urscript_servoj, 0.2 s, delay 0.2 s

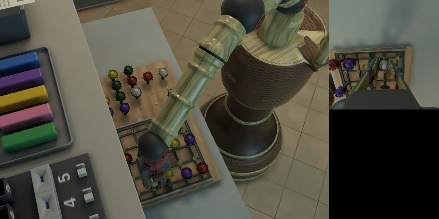R joints -21 46 19 59 0 55 -58, 733 272 101, 0 0 -100, 98 -18 0, 33. Torso joints 260. Camera 941 637 1272, -28 -43 -86, -86 51 2
servoj([-0.3679, 0.8069, 0.3251, 1.0375, 0.0011, 0.9670, -1.0191])
rq_move(191)
set_torso([0.260])

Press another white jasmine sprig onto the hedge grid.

servoj([-0.3676, 0.8105, 0.3264, 1.0366, 0.0011, 0.9639, -1.0193])
rq_move(207)
